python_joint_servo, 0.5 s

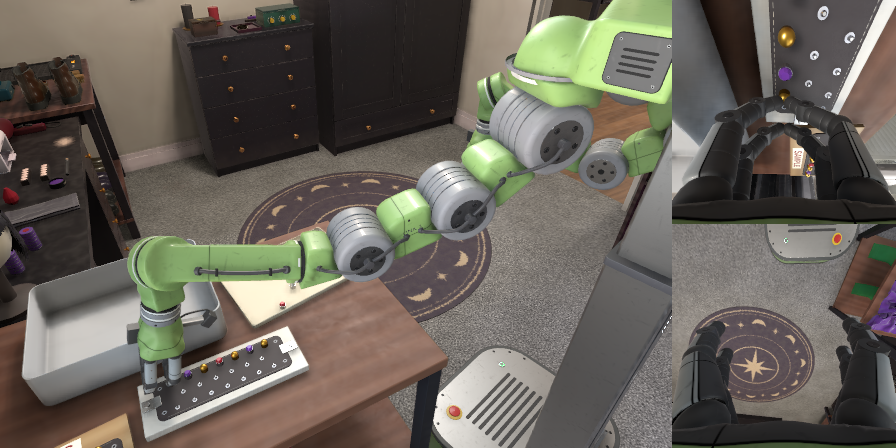R joints -11 -52 91 80 105 165 26, 359 -147 61, 1 1 -100, 0 100 1, 126, tips 18 -74 147, 18 74 147, -18 74 147, -18 -74 147. L joints 64 50 9 44 143 106 69, 358 794 44, 7 27 -96, -97 23 -1, 0, tips 18 7 145, 18 -9 145, -18 -5 146, -18 7 146. Torso joints 624. Base. Camera -209 836 705, 63 -51 -59, -65 -76 -4
right.servo_j([-0.195, -0.915, 1.591, 1.390, 1.836, 2.872, 0.460])
right.gripper.move(0.126)
right.move_thumb(0.018, -0.074, 0.147)
right.move_index(0.018, 0.074, 0.147)
right.move_middle(-0.018, 0.074, 0.147)
right.move_ring(-0.018, -0.074, 0.147)
left.servo_j([1.112, 0.868, 0.159, 0.774, 2.497, 1.853, 1.200])
left.gripper.move(0.000)
left.move_thumb(0.018, 0.007, 0.145)
left.move_index(0.018, -0.009, 0.145)
left.move_middle(-0.018, -0.005, 0.146)
left.move_ring(-0.018, 0.007, 0.146)
torso.move(0.624)
base.move(0.000, 0.000, 0.000)

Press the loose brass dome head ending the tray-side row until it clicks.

right.servo_j([-0.194, -0.922, 1.606, 1.384, 1.833, 2.876, 0.455])
left.servo_j([1.111, 0.831, 0.216, 0.812, 2.445, 1.955, 1.147])
left.move_thumb(0.018, 0.006, 0.145)
left.move_index(0.018, -0.006, 0.145)
left.move_middle(-0.018, -0.003, 0.145)
left.move_ring(-0.018, 0.005, 0.145)
torso.move(0.622)
